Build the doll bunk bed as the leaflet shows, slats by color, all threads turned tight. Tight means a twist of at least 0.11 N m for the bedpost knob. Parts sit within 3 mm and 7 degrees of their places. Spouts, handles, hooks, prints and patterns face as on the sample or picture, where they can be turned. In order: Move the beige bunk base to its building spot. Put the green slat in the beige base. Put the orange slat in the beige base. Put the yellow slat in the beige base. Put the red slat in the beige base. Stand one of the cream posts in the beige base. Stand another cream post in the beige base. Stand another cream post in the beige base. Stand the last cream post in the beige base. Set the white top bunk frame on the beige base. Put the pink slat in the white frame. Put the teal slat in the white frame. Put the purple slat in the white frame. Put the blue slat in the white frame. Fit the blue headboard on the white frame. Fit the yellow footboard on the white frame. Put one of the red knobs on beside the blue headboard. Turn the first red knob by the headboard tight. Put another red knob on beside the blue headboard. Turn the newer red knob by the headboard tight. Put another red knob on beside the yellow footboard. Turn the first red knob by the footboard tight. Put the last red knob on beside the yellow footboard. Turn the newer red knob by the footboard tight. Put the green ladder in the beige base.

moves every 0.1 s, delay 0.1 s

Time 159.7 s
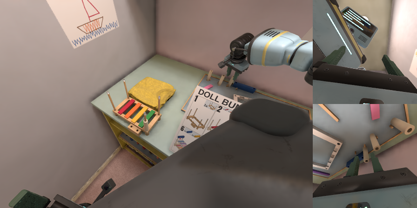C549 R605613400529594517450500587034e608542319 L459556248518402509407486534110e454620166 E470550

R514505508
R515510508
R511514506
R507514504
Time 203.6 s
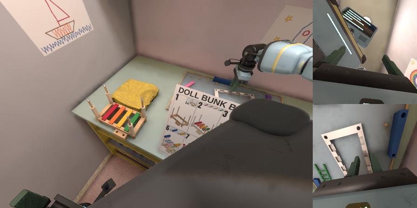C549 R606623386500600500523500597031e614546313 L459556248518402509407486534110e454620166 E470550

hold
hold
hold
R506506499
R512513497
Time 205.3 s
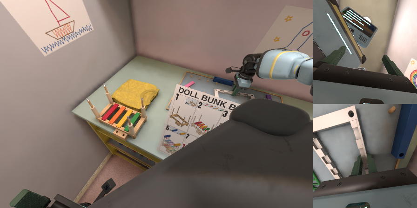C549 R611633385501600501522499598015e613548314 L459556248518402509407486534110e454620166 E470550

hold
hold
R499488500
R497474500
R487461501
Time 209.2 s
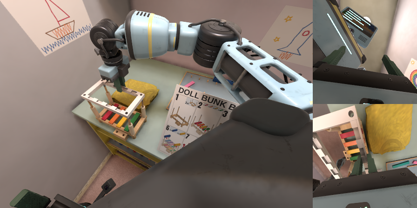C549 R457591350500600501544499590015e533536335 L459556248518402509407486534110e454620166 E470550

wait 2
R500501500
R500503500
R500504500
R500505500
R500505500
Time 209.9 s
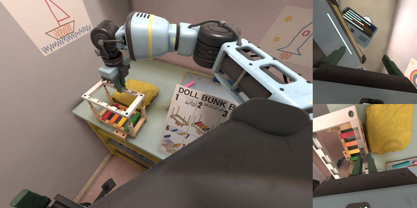C549 R457592350500600501544499590015e533537335 L459556248518402509407486534110e454620166 E470550

R500505500
R500504500
R500505500
R500505500
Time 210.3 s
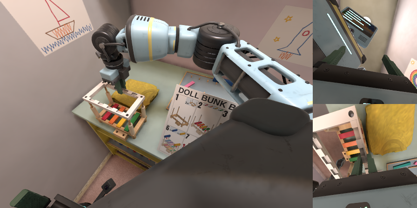C549 R457594350500600501544499590015e533538335 L459556248518402509407486534110e454620166 E470550

R500504500
R500504500
R500503500
hold
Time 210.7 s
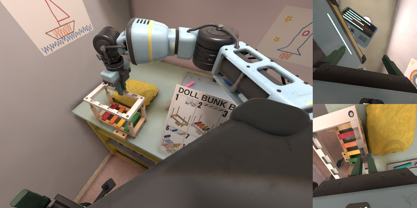C549 R457596350500600501544499590015e533539335 L459556248518402509407486534110e454620166 E470550

R500500500
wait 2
R500509500
R500517500
R500520500
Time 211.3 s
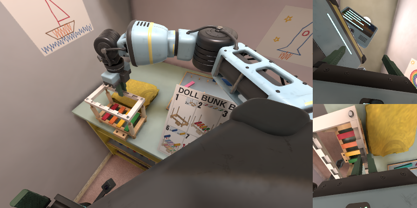C549 R457600350500600501544499590015e533541335 L459556248518402509407486534110e454620166 E470550

R500517500
R500513500
R500509500
R500504500
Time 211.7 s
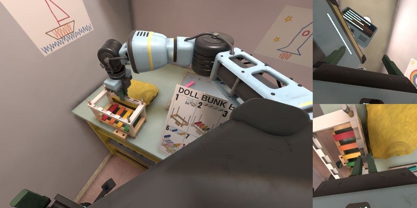C549 R457606350500600501544499590015e533544335 L459556248518402509407486534110e454620166 E470550

hold
hold
R500500500500500500510
R500500500500500500509
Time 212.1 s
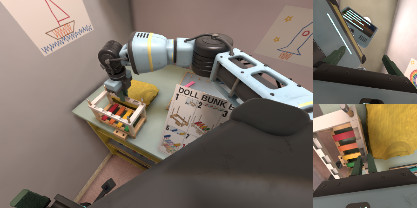C549 R457606350500600501544499590022e533544335 L459556248518402509407486534110e454620166 E470550

hold
hold
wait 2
R501487501500501500500
R504474502500502500500
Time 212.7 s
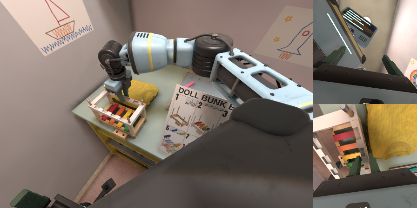C549 R457606350500600501544499590024e533543335 L459556248518402509407486534110e454620166 E470550

R513466508500508500500
R526471515500516499513
R539487525500524500500
R550506531500530500500e541500506
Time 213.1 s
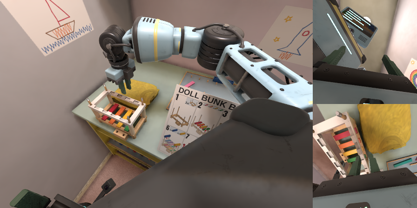C549 R465593355500600501558499581035e542538337 L459556248518402509407486534110e454620166 E470550

R555517534499533500500e543504504
R554518533500533500500
R554520533500533500500
R554520533500533500500
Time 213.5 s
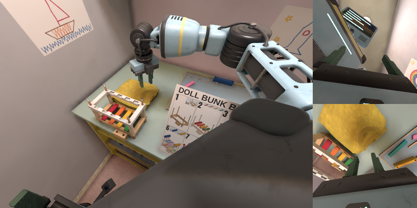C549 R488600369500600501590500545037e561540338 L459556248518402509407486534110e454620166 E470550

R555520534500534500500
R555520534500533499500
R555520533500533499500
R554520533500533500500
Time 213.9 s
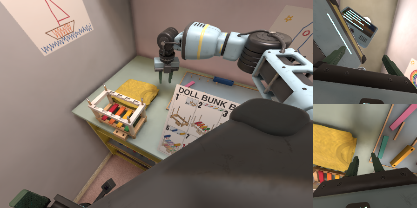C549 R512608384500600500600500496037e573544336 L459556248518402509407486534110e454620166 E470550

R554520533500533500500
R554519534500533500500
R553519533501532499500
R550518531501531499500
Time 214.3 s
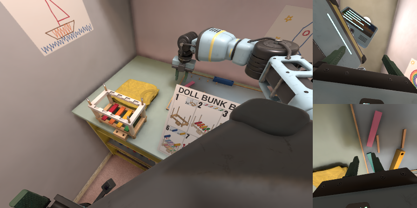C549 R536617398500600500586500448037e577549334 L459556248518402509407486534110e454620166 E470550

R540515525500525500500
R527511517500517500500
R513505509501508500500
hold
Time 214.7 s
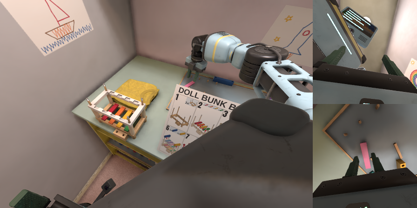C549 R552622407500600500564500423037e573552335 L459556248518402509407486534110e454620166 E470550

hold
R500500500500500499500
hold
hold
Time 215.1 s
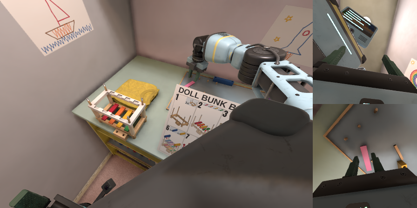C549 R552622408501600501564500423037e573552335 L459556248518402509407486534110e454620166 E470550

hold
R496506497
R493513494
R493518494
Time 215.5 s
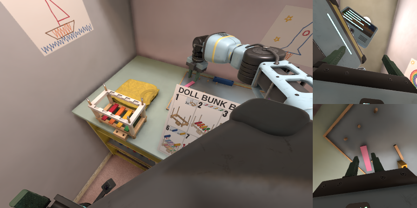C549 R551624407501600501564500423037e573553335 L459556248518402509407486534110e454620166 E470550

R494519495
R495517497
R498512498
R500507499
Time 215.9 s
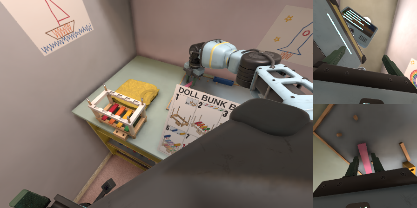C549 R549631405501600501564500423037e572556334 L459556248518402509407486534110e454620166 E470550

R500504500
hold
hold
R500500500500501500463
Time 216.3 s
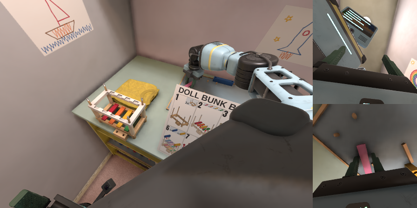C549 R549633405501600501564500423037e572557334 L459556248518402509407486534110e454620166 E470550

hold
R500500500500500500500
hold
hold
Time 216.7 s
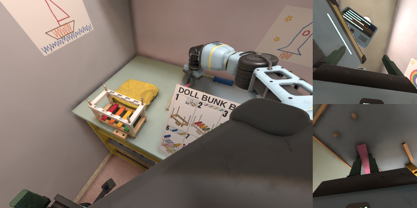C549 R549633405501600501563500423021e572557334 L459556248518402509407486534110e454620166 E470550

hold
R499487500e504489501
R496472499
R487459494500499500500
R476457488499497500500
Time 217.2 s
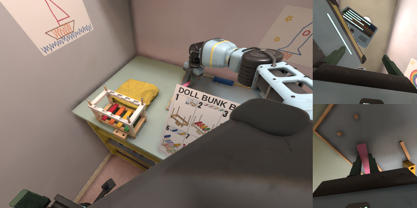C549 R547625405501600501563500423021e575551335 L459556248518402509407486534110e454620166 E470550

R461463483500495500500
R449473478500494500500
R443481475499493500500
R442485474499493500500
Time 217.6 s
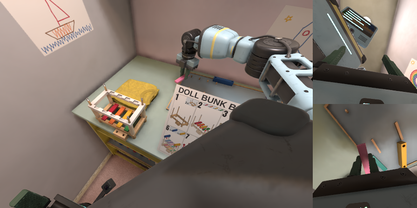C549 R529611397501600501569500428021e573545336 L459556248518402509407486534110e454620166 E470550

R442486472500493500500
R444486469500493500500
R446486467500493501500e476491504
R448486464499493501500
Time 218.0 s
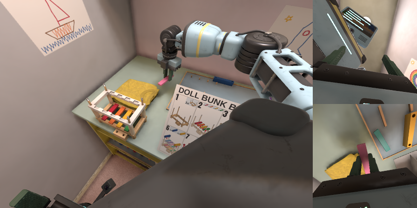C549 R504605384501600501576500435021e564542337 L459556248518402509407486534110e454620166 E470550

R450486461499493500500
R451486458500493500500
R454486456500493500500
R457486454500493500500
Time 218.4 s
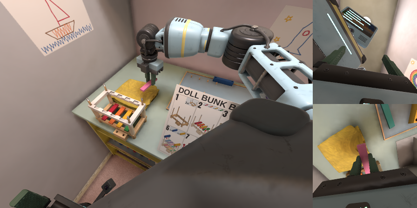C549 R483599367500600501583500444021e552539338 L459556248518402509407486534110e454620166 E470550

R457485453500493500500
R458487453499493500500
R464497458499493500500e470494495
R471508466500495501500e475500496
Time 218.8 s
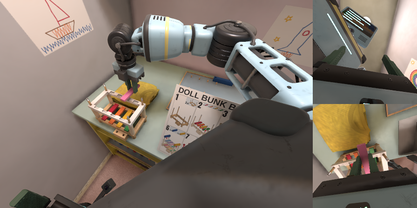C549 R464593346501600500588500453021e539536336 L459556248518402509407486534110e454620166 E470550

R482517480500497501500
R493521492
R499512499
R500505500
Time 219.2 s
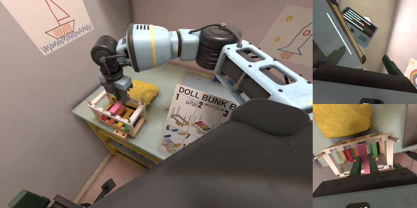C549 R458600339500600500590500456021e535539335 L459556248518402509407486534110e455620166 E470550

hold
hold
hold
hold
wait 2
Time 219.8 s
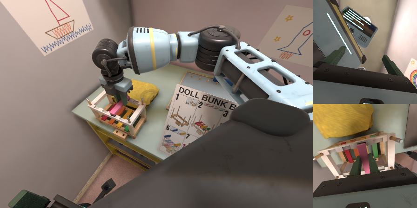C549 R458600339500600501590500456021e535539335 L459556248518402509407486534110e454620166 E470550

R500501500
R500503500
R501504500
R500504500
R500504500
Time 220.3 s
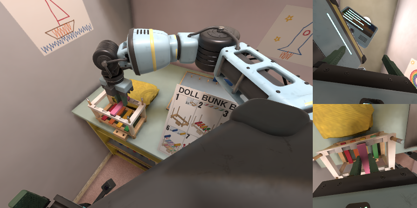C549 R458602339500600501590500456021e535540335 L459556248518402509407486534110e454620166 E470550

R500505500
R500505500
R500505500
R500504500
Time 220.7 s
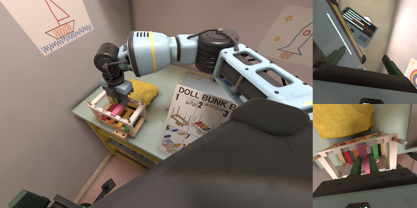C549 R458604339500600501590500456021e535541335 L459556248518402509407486534110e454620166 E470550

R500500500
hold
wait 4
R500500500500500500510
R500500500500500500509
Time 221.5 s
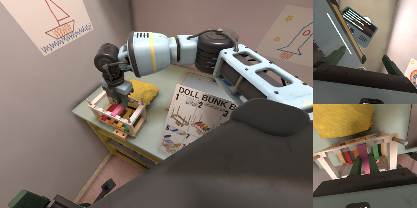C549 R458604339500600500590500456029e535541335 L459556248518402509407486534110e454620166 E470550

hold
hold
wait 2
R501489501
R503479504
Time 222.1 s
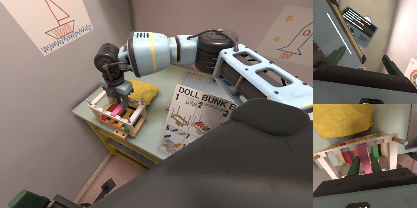C549 R458603339500600500590500456030e535540335 L459556248518402509407486534110e455620166 E470550

R511478513500499500497
R521486523500498500500
R531499534500498500500
R537511540500497500500
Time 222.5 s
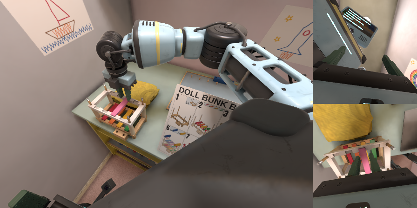C549 R464596346500600501591501458027e543537337 L459556248518402509407486534110e455620166 E470550

R541517542500497500500
R543518540500497500500
R546518536500496500500
R548518532500496500500
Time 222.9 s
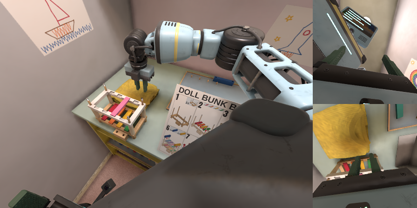C549 R482603363500600500593500462027e557542338 L459556248518402509407486534110e454620166 E470550

R551517527501497500500e536504497
R553518522500497500500e537503495
R555517518500496500500
R556518515500497500500
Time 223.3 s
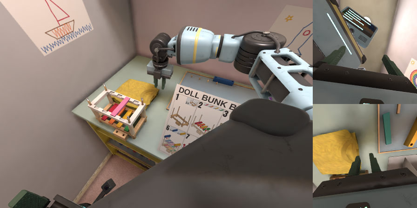C549 R505610375500600500595500467027e573544336 L459556248518402509407486534110e454620166 E470550

R554518514501497500500
R548519512500497499500
R531519507500498499500
R514519503
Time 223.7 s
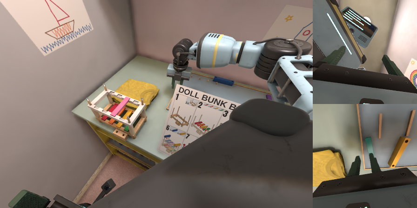C549 R527618380501600500596500472027e584547332 L459556248518402509407486534110e454620166 E470550

R503512501
hold
hold
hold
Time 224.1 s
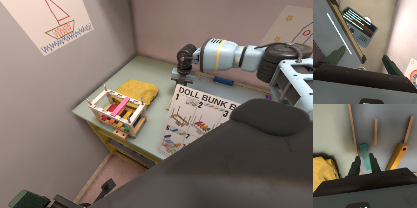C549 R528622381501600501596500472027e585548332 L459556248518402509407486534110e454620166 E470550

hold
R498506496
R497513491
R497518490
R498519492
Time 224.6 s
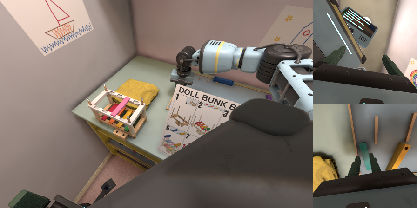C549 R528626378501600501596499472027e585550332 L459556248518402509407486534110e454620166 E470550

R498516495
R499512497
R500507499
R500504500
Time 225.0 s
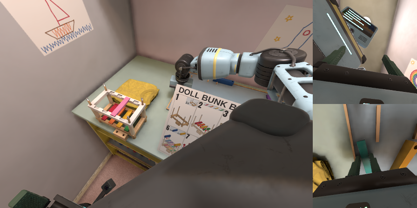C549 R527632376501600501596500472027e584552331 L459556248518402509407486534110e454620166 E470550

hold
hold
R500500500500500500473
hold
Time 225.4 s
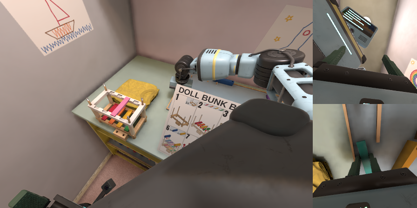C549 R527633376501600501596500472027e584552332 L459556248518402509407486534110e454620166 E470550

hold
hold
hold
hold
R500487500
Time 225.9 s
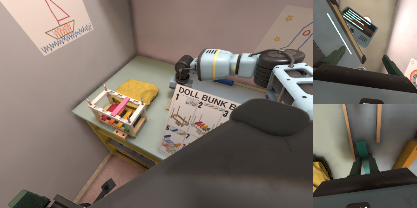C549 R527633376501600501596500472021e584552332 L459556248518402509407486534110e454620166 E470550

R500472500e505485500
R499455500
R498445498
R492441494500501500500
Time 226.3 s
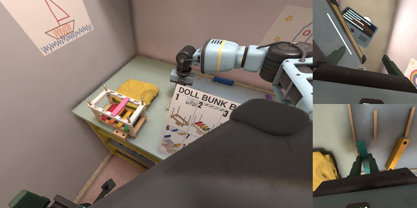C549 R526616376500600501596500472021e587545331 L459556248518402509407486534110e454620166 E470550

R484444488
R473453480499502499500
R463462473499503500500e482484507
R456474468500504500500e477486508
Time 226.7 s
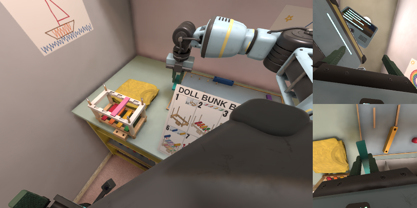C549 R515595368500600501595500469021e584538332 L459556248518402509407486534110e454620166 E470550

R453483465500504500500
R451488463500504500500
R450489463499504500500
R450490464499504500500
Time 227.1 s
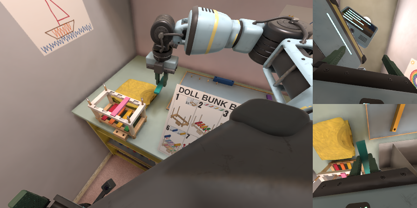C549 R495588352501600501593500463021e570534336 L459556248518402509407486534110e455620166 E470550

R450491464500504501500e458490504
R451495464500504501500e456492502
R454502465500503501500
R464519473500502500500
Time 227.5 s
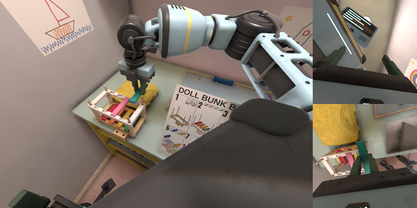C549 R474587337500600501591500458021e551532337 L459556248518402509407486534110e455620166 E470550

R476530483500502500500
R489533492
R497526498
R500515500
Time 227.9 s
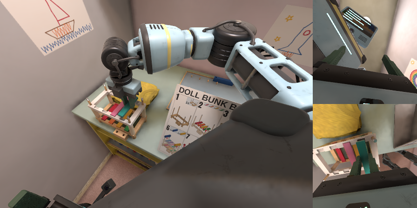C549 R467599332500600501590500456021e543538337 L459556248518402509407486534110e455620166 E470550

hold
hold
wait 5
R500501500
R500502501
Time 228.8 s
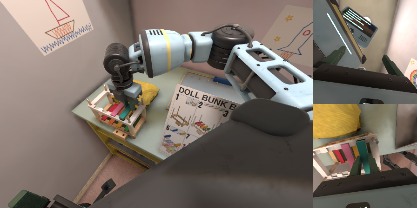C549 R467600332500600501590500456021e544539337 L459556248518402509407486534110e454620166 E470550

R500504501500500501500
R499504500
R500505500
R500505500
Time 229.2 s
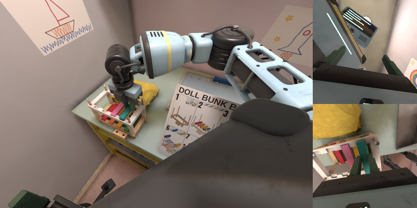C549 R467602332499600501590501456021e544540337 L459556248518402509407486534110e454620166 E470550

R500505500
R500504499
R500503499
R500500500
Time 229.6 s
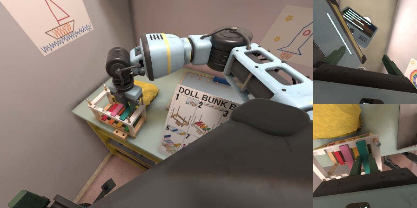C549 R467603332499600501590501456021e544541337 L459556248518402509407486534110e454620166 E470550

hold
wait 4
R500500500500500500510
R500500500500500500504
hold
